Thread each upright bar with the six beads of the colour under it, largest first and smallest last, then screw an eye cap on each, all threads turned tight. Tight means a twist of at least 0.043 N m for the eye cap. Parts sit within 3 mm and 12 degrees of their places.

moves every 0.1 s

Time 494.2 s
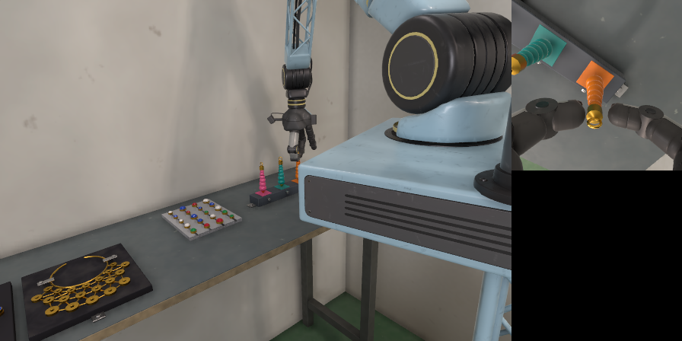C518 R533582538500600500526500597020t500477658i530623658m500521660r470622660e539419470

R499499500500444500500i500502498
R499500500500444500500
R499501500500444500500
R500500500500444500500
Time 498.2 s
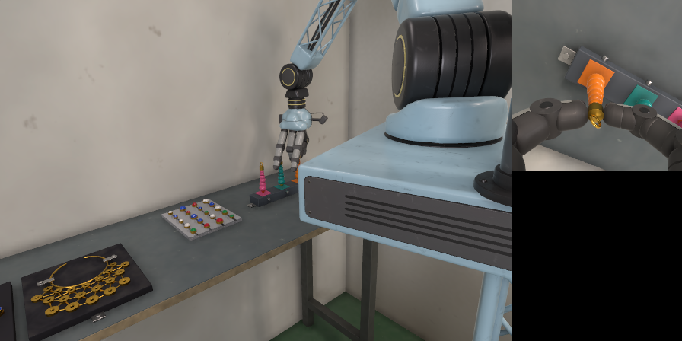C518 R532582537499600499446499416011t500480658i530614666m500515660r470613666e583426480

R500500501500554500500e474490496
R500499500499555500500
R500499500499556500500
R500500500499556500500
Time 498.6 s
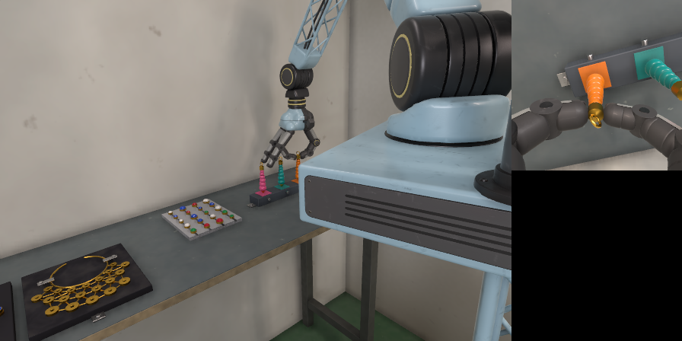C518 R532582537499600499403499477011t500480658i530613666m500515660r470613666e573422478

R500500500500557499500
R501500500500558499500
R500500500499559500500
R500499500499559500500
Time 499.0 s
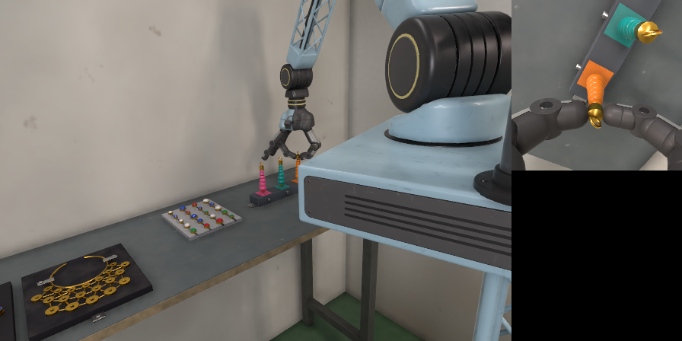C518 R532582537499600499417500556011t500480658i530613666m500515660r470613666e561420475

R501499500499558500500
R500500500500558500500
R501500500500559500500
R500500500499559499500
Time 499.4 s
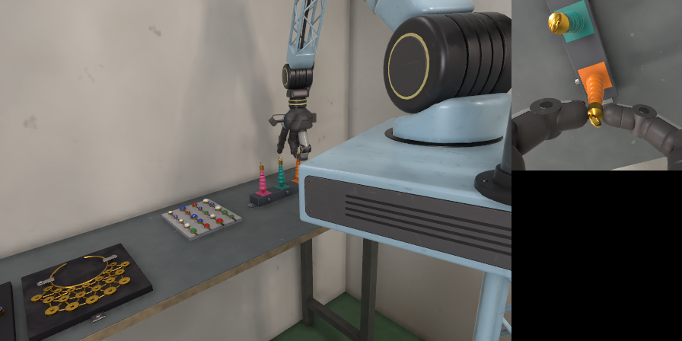C518 R533582537499600500474500597011t500480658i530613666m500515660r470613667e549419472

R500500500499558499500
R500500500499558500500e473501494
R500500499500559500500
R500500499500559500500
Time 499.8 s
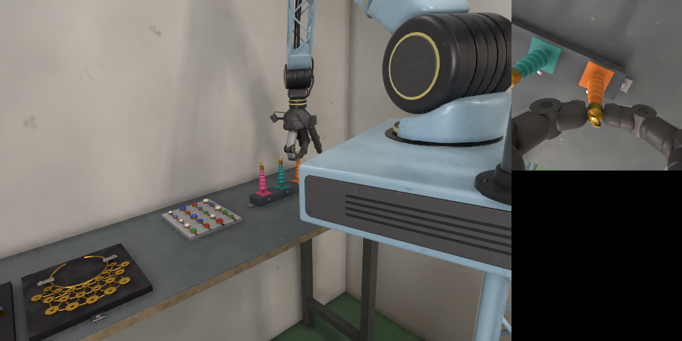C518 R533582537499600500562501579011t500480658i530613666m500515660r470613667e538419469

R500500499499558499500
R500500500499558499500
R500500500499558500500
R500500500500557500500
